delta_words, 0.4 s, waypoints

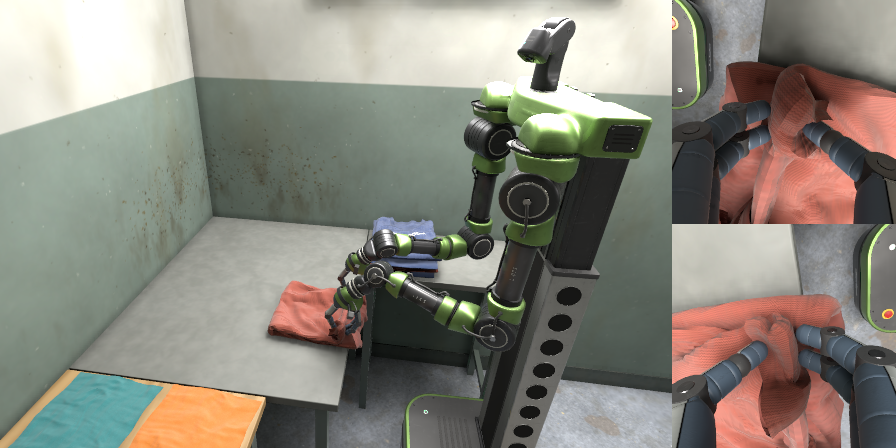R 72 889 1207, -16 99 2, 95 16 -25, 24, tips 0 -22 145, 12 18 146, -12 19 146. L 33 889 1012, -15 99 2, -99 -15 3, 26, tips 0 24 144, 12 -19 147, -12 -17 146. Base. Camera 1760, 1 46 89, 100 -2 0

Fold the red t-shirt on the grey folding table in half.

R left 2 up 2 tipright 4 open 37t500483501i500519500m500520501 L left 3 up 1 tipnear 1 tipright 4 open 36t500516501i500481500m500479500
